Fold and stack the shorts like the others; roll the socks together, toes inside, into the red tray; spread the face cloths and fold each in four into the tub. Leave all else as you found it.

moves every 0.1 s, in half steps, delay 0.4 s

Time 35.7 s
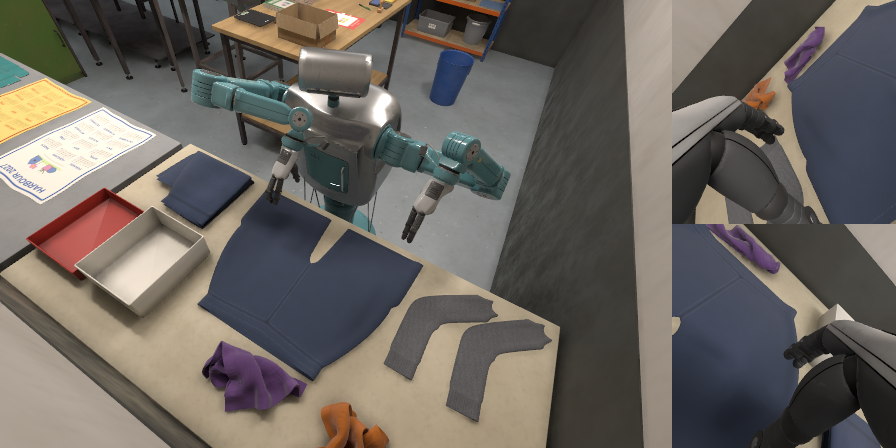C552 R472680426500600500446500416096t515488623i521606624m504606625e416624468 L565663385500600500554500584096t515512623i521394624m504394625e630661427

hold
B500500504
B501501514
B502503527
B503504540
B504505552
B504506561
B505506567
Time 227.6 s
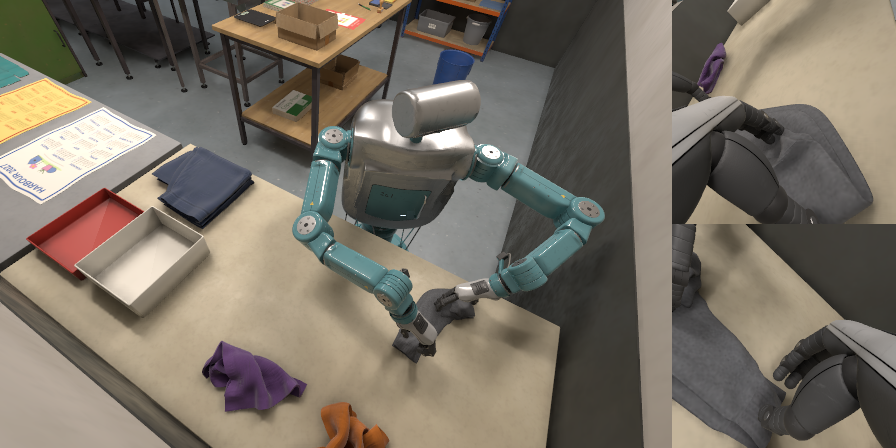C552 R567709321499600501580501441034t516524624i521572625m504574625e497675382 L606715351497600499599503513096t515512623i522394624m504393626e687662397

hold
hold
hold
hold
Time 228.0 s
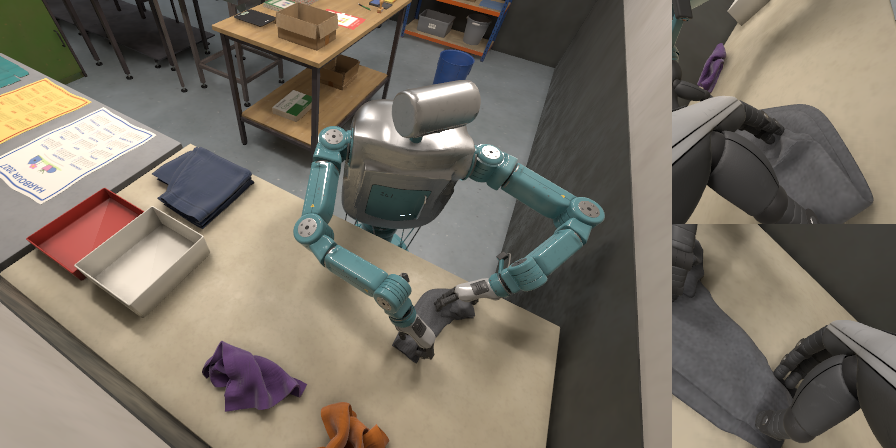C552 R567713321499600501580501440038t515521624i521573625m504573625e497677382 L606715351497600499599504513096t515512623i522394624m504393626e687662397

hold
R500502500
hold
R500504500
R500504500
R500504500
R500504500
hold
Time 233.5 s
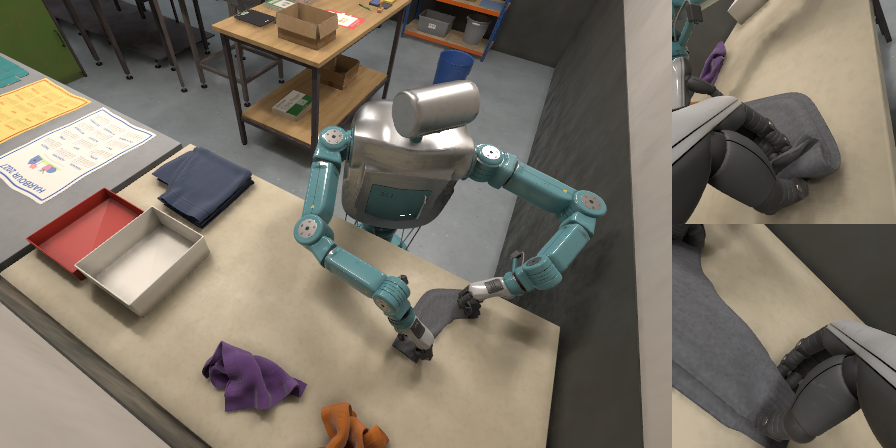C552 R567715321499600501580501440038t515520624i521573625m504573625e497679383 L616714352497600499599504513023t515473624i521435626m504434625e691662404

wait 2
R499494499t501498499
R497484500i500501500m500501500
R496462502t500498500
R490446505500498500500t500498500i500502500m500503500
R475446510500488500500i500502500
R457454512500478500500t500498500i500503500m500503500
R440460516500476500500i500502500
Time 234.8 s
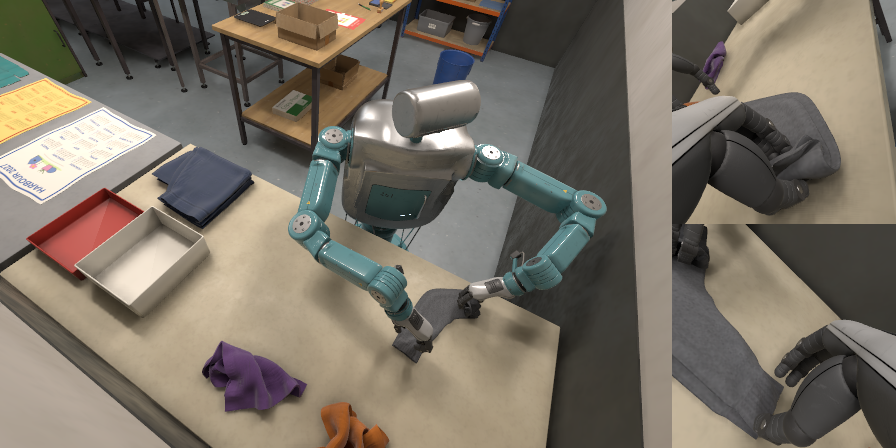C552 R561703322499600500585501447044t515517624i521576625m504576625e492674382 L616714352497600499599504513023t515472624i521435626m504434625e691662404

R422480524500476500500t500497500i500503500m500503500e450490520
R422482524500476500500e452488521
R421484526501476501500i500502500m500502500
R422486527501476501500t500497500i500502500m500502500
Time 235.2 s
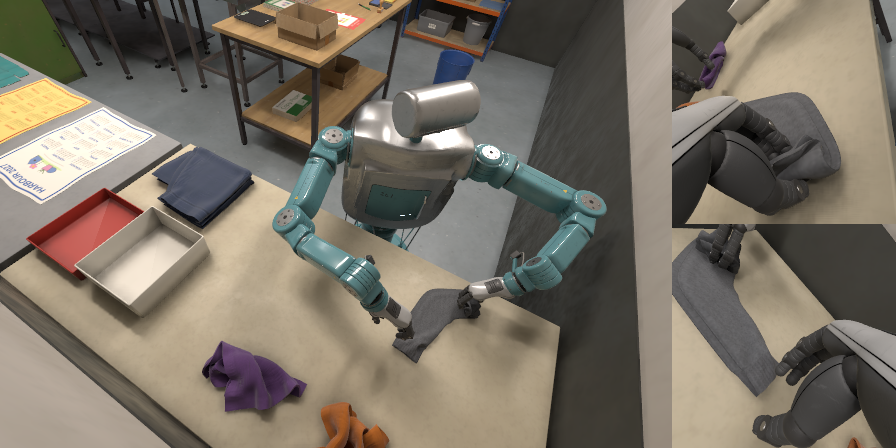C552 R546696327500600500592500462047t515516624i521578625m504578625e481673385 L616714352497600499599504513023t515472624i521435626m504434625e691662404

R424490526501476501500i500502500m500502500
R431492524501478501500t500497500i500503500m500503500
R440496522501480501500
R458498517500486500500
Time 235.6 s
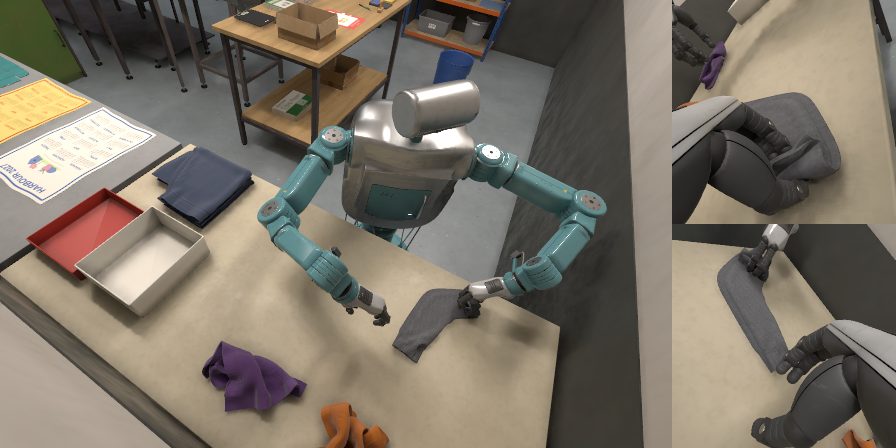C552 R530692332500600499598500479053t515513624i521581625m504581625e471671390 L616714352497600499599504513023t515472624i521435626m504434625e691662404

R475498510501492499500
R488500505
R496500502501498501500
R500500500
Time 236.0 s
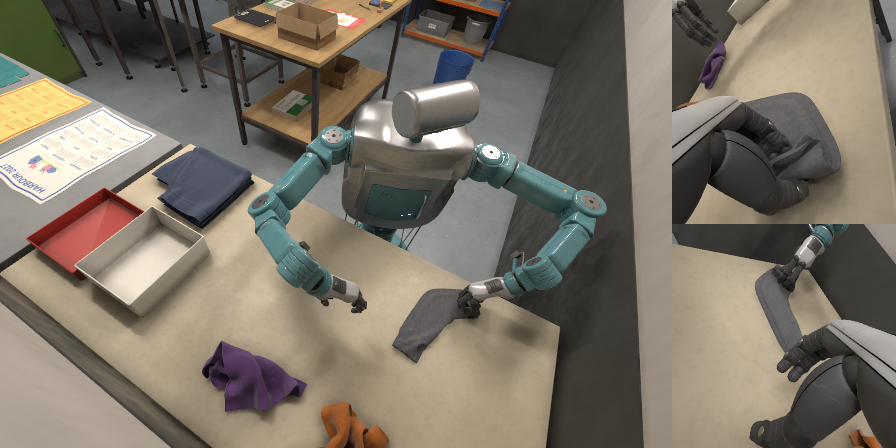C552 R515691337500600500600500495058t515510624i521583625m504584625e464670394 L616714352497600499599504513023t515472624i521435626m504434625e691662404

hold
Li500502500
Lt500499500i500501500m500501500
Lt500497500i500502500m500503500
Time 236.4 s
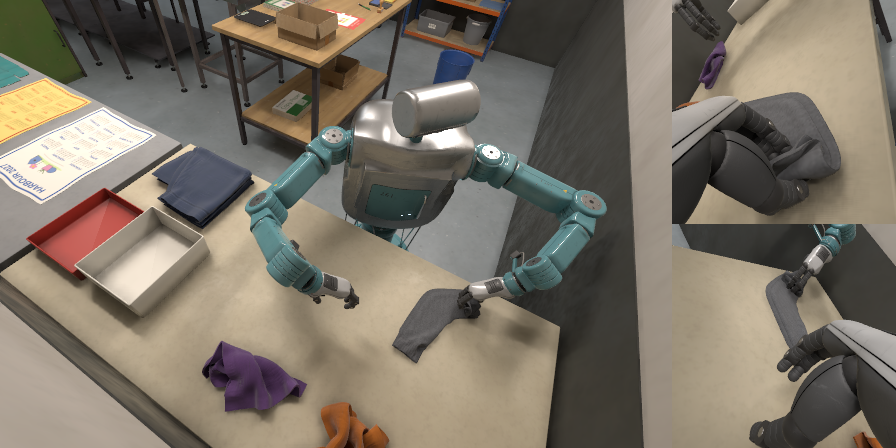C552 R511690339500600500600500499059t515510624i521584625m504584625e463670395 L616714352497600499599504513023t515472624i521435626m504434625e691662404

Lt500496499i500503499m500502499
Lt500498500i500503500m500502500
hold
L500500500501500496500t500496499i500504499m500502500
L497500500502500486500t500501500i500502500m500501500
L493500499504498474500t500496499i500504499m500502499
L490498499505498470500t500500501i500499500m500501500
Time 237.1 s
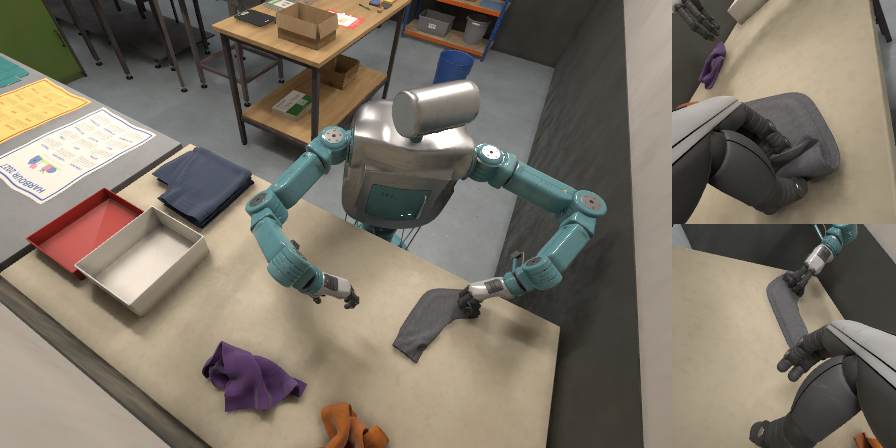C552 R511690339500600500600500499059t515510624i521584625m504584625e463670395 L616714352497600499599504513017t515470624i521438626m504436625e691662404

L490496499507498468500t500498500i500502500
L489496498505498467500t500495499i500504499m500502500
L487496497504498469500t500499500i500499500m500501500
L487496497504498469500i500497500
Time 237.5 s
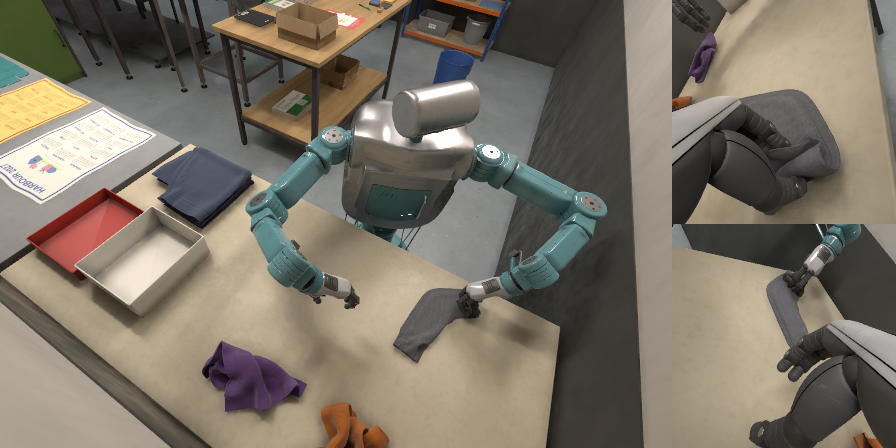C552 R511690339500600500600500499059t515510624i521584625m504584625e463670395 L615714352506600501599494513015t515469624i521440625m504437625e689661400

L487496499504496469500
L487496499507496468500
L489498498507496468500
L489498498507496468500i500501500e447478464
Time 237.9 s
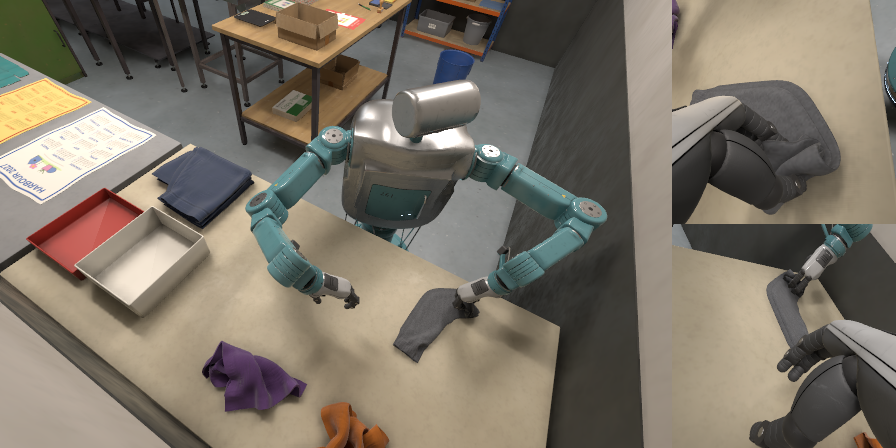C552 R511690339500600500600500499059t515510624i521584625m504584625e463670395 L614713352529595505594470514012t515467624i521441625m504439625e682658391

L489500498507496468500
L487498497507496468500t500499500
L487498497507496468500
L487498497507496471500
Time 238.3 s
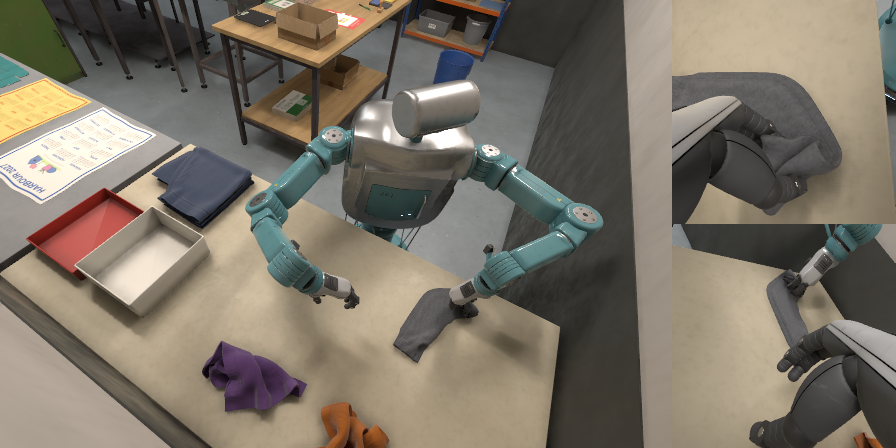C552 R511690339500600500600500499059t515510624i521584625m504584625e463670395 L612712352553584510583446515015t515468625i521438625m504439625e668653381

L487500497507496471500
L486500498507496468500
L486500498507496468500
L487500497505496473500
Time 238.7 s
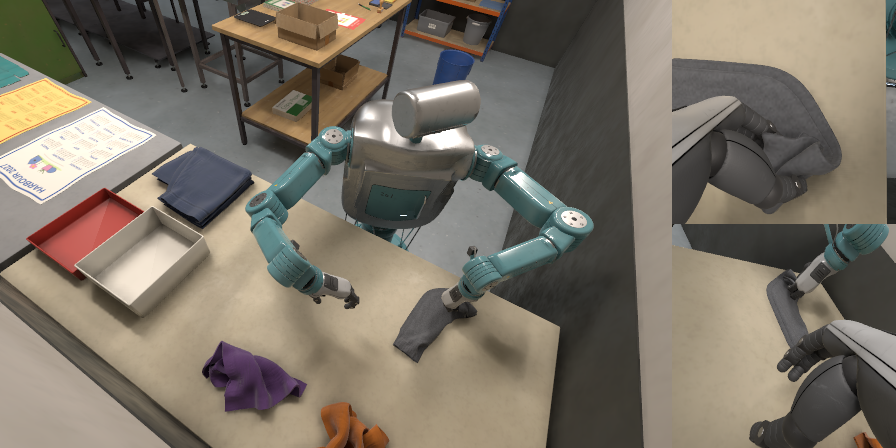C552 R511690339500600500600500499059t515510624i521584625m504584625e463670395 L611711352568571515570430514014t515468625i521439625m504439625e658651375

L490500496506496476500m500499500e446492492
L493500499505498483500e456484496
L496500499501500490500
L499502499501500496500
